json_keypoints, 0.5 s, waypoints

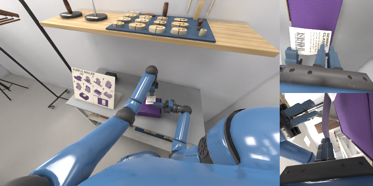R 445 -201 993, 44 90 -2, -16 6 -98, 0. L 542 -204 1000, -4 -10 -99, 94 -33 0, 12. Base. Head -12 52. Camera 104 -15 1596, 61 -13 -78, -20 -98 0
{"right": {"points": [392.0, -308.2, 995.5, 446.8, -201.2, 1002.6, 443.5, -200.1, 982.8]}, "left": {"points": [546.7, -192.3, 1119.6, 557.4, -209.4, 1000.2, 526.9, -198.7, 1000.3]}, "base": [0.0, 0.0, 0.000], "head": [-0.202, 0.899]}

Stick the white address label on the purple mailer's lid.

{"right": {"points": [386.6, -303.1, 957.0, 440.4, -195.6, 964.1, 437.1, -194.5, 944.4]}, "left": {"points": [535.7, -186.7, 1080.1, 547.2, -204.6, 960.9, 516.6, -194.3, 960.7]}, "base": [0.1, 0.1, 0.000]}
